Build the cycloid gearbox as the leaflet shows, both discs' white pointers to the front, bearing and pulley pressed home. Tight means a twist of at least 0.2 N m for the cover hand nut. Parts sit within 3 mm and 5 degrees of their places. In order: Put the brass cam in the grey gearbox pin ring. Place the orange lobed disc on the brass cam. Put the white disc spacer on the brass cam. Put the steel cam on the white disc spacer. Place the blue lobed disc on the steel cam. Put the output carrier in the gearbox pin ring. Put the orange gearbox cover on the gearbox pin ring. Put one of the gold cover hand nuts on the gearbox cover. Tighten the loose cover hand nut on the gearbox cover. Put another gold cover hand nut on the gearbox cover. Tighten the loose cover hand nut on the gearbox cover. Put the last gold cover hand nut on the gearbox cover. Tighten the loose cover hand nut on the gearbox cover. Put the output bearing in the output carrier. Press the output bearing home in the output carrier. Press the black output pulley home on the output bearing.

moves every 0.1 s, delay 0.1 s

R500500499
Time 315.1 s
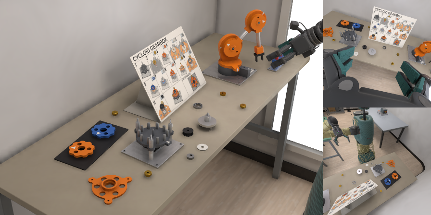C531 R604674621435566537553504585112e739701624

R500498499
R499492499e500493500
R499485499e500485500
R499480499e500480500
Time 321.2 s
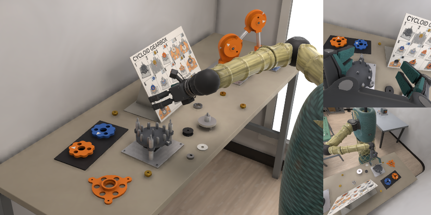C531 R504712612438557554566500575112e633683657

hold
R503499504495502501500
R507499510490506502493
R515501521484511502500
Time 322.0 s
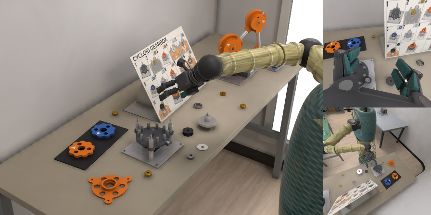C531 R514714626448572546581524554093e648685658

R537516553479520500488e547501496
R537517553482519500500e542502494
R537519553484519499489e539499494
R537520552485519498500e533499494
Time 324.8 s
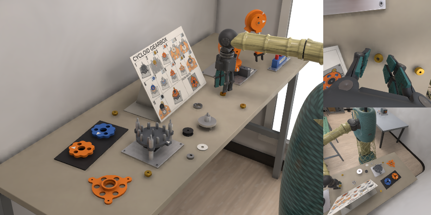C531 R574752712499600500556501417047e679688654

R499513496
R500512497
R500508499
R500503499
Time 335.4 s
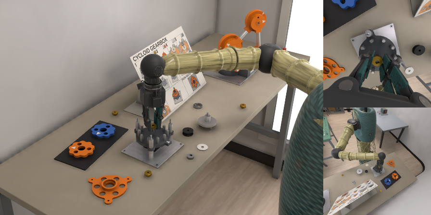C531 R495734603500600500594500535025e605687649

hold
hold
R500501500
R500503501
R500506501500500499500
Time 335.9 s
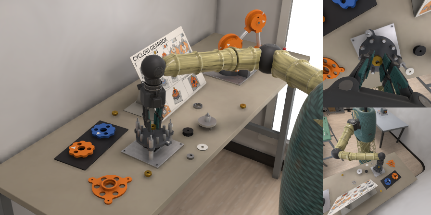C531 R495734603499600500594501535025e605688649

R500508500
R499507500
R500505500
R500503500
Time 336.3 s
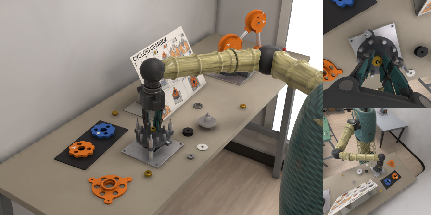C531 R495737603500600500594500535025e605689649

hold
R499500499500499500500
hold
R500500499500502500500
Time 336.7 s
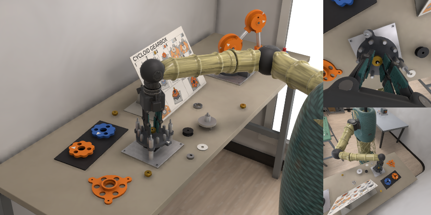C531 R495738603500600500593500536025e605689649

R501500499500504500500
R501500499500500500500
R501500500500495500500e501503500
R501500500500498500500
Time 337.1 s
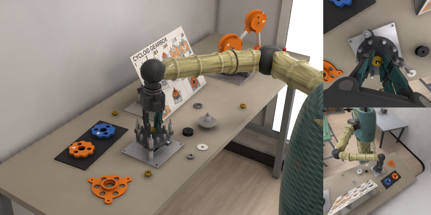C531 R495738603500600500594500535025e605689649

R500501500500503500500
R500501500
R500502499500500500500
hold
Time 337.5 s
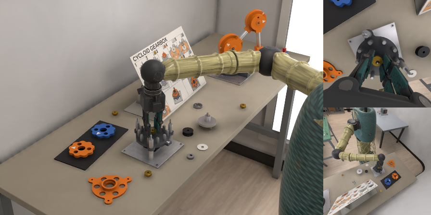C531 R495739603500600500594500534025e605690649

hold
hold
R500501499
R500503499
R500506500
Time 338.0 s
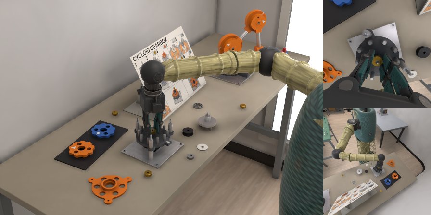C531 R495740603500600500594500534025e605690649

R500508500
R500507499
R500505499
hold
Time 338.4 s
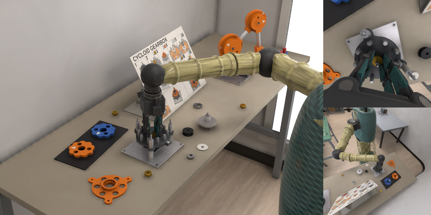C531 R495743603500600500594500534025e605692649

R500501500500500500510
hold
hold
hold
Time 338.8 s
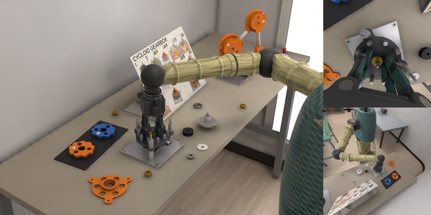C531 R495743603500600500594500535035e606692649

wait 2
R500494499
R500488499500499500503
R498478499
R495471499500498500509e494490499
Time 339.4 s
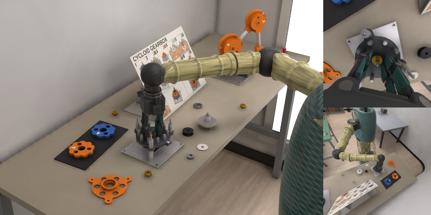C531 R495741603500600500594500535037e605691649

R486467498500495500500
R476470496500492499517
R463479494500489499500
R453490494501487500526
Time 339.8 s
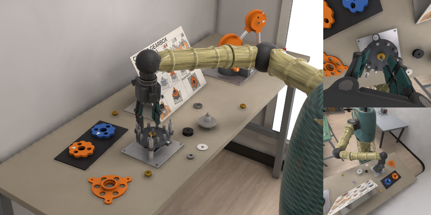C531 R489728602500600500591500542058e599685647

R446504493501487500500e452499475
R441514493500487500524e449504470
R440522492500487501500e452507468
R440525491501488501511e452506464
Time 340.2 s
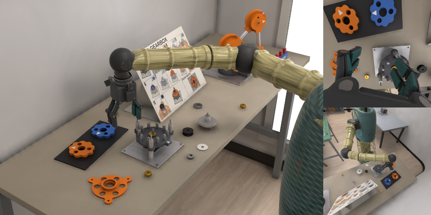C531 R466728600501600499581499559095e579683637

R443529492501488501500e455508462
R447531493501487502500e457510461
R455531494501488502500
R464528495501491502500
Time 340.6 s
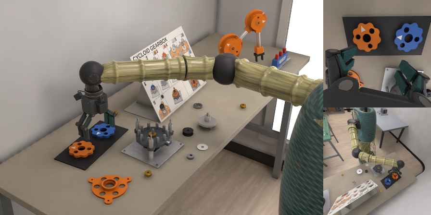C531 R442740596502600499568499573106e558686619

R476522497501494502500
R486515499501496501500
R493508500501498501500
hold
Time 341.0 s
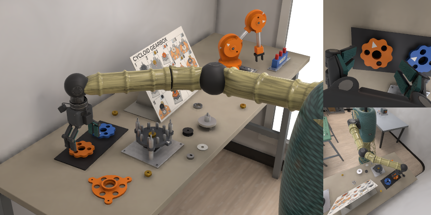C531 R430749595501600499560500580106e549689608

hold
hold
R499503500
R499508500500499500500
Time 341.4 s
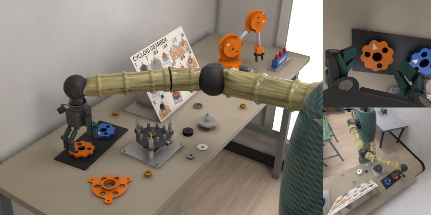C531 R429750595501600500560500580106e548689608

R499513500
R499516500
R499514500
R500510500
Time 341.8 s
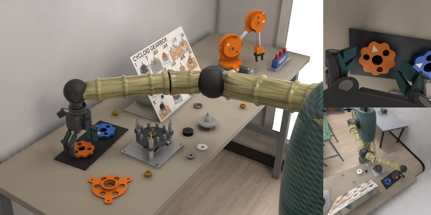C531 R429755595501600500559500581106e548692606

R500505500
R500501500500500501493
R500497500
R501495501
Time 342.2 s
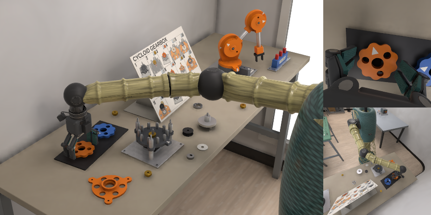C531 R429758595500600500559500581106e548693606

R500496500
hold
R500500499500500500460
R500500500501500500460
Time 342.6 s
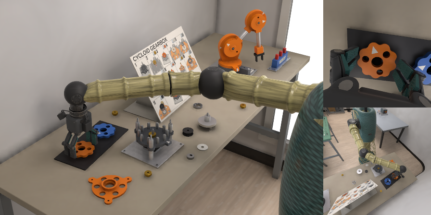C531 R429757595500600500559500581099e548692607

R500500500501500500460
R500500499500500500490
R500500500500500500490
R500500500500500500490
hold
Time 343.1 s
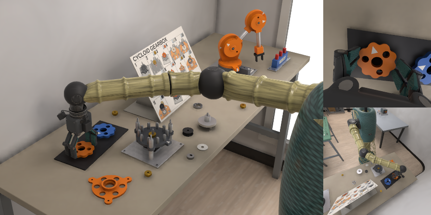C531 R429757595500600500559500581093e548692607

hold
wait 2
R502494500500498500500
R504488500500493500500
R508479501500484500500
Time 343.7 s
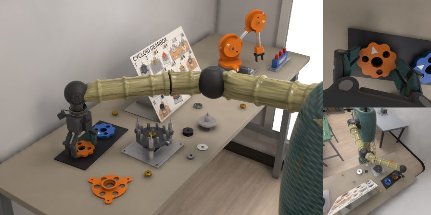C531 R429755595500600500557500582093e548692607

R513473501500475499500
R522469503500465499500
R531468503499456499500e527487530
R540469506499451499500e534489535
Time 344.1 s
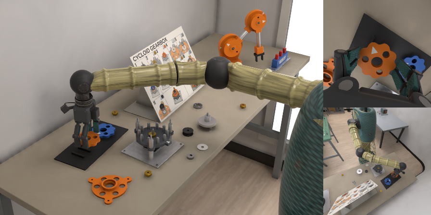C531 R437744596500600501516499599093e553686614

R547471506499449499500e537489536
R552475506500449499500e544491537
R554478507500449499500
R556482507499448498500
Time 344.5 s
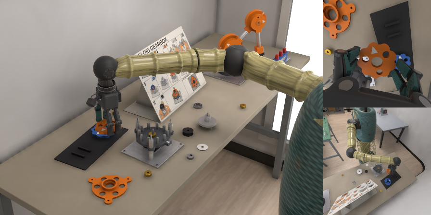C531 R457732598498600501443498582093e570682631

R556486507499448498500e546493529
R552491507500448499500e545498525
R547496506500449499500e540501520
R540503504500453498500e535502516
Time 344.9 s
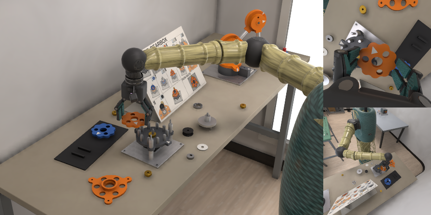C531 R481727602498600501401498517093e591679644

R533511504500459498500e528504512
R523515503499469499500e521507508
R515517502499479499500
R507515501500489499500
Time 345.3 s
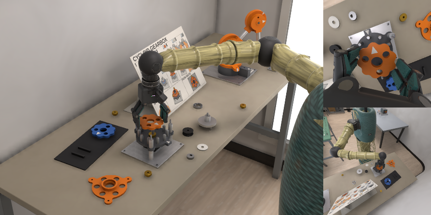C531 R494732603499600499407499462093e604680649

R503511500
R500505499500499500500
hold
hold
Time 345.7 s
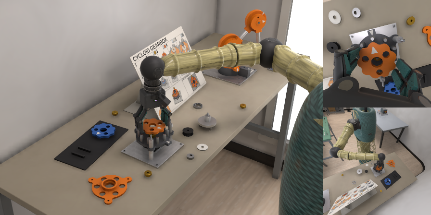C531 R495736604500600499410500456093e605682650

R500501499
R500503499
R500505499
R499506499
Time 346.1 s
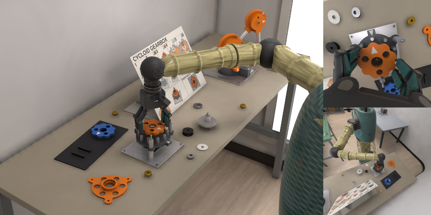C531 R495737603500600499410500456093e605682650

R499506499
R500504499
hold
R500500500
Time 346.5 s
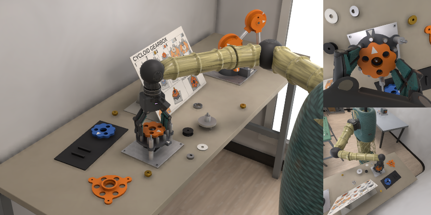C531 R495739603500600499410500456093e605683650

hold
hold
R500500500500500500510
R500500500500500500508
hold
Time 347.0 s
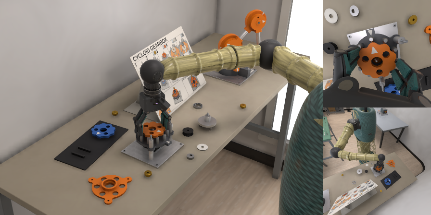C531 R495739603500600499410500456098e605684650

R500499499
hold
hold
hold
R500494500
